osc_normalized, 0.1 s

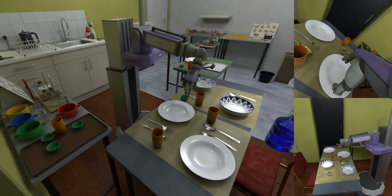R 511 -230 155, 0 0 -100, -23 -97 0, 77, tips 15 2 122, 23 94 122, 6 94 123, -8 32 78, -18 32 70. Base. Camera 647 -1054 609, -41 74 -53, 89 46 -3

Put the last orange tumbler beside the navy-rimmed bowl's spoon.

[-0.042, -0.145, -0.002, 0.000, 0.000, 0.000, -0.67, 0.000, 0.000, 0.000, 0.000, 0.000, 0.000, 0.000, 0.000, 0.000, 0.000, 0.000, 0.000, 0.000, 0.000, 0.000, 0.000, 0.000, 0.000]
